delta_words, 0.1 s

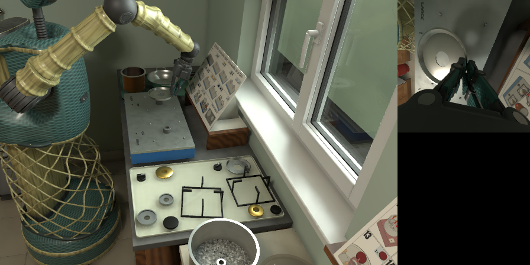R -80 830 1558, -33 94 -7, 92 34 19, 6. Base. Camera 1006, 3 57 82, 100 -5 0

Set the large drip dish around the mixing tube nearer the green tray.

R left 12 down 19 away 30 tipaway 1 ccw 1 close 6
